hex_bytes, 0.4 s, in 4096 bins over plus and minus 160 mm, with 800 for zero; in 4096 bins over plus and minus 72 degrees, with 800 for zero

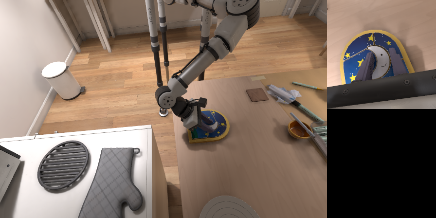R 128 570 355, 72 69 -11, -10 -6 -99, 33. Base. Camera 603, -7 78 62, 100 9 0

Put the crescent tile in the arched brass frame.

8FF8245AE80080080055A800800800
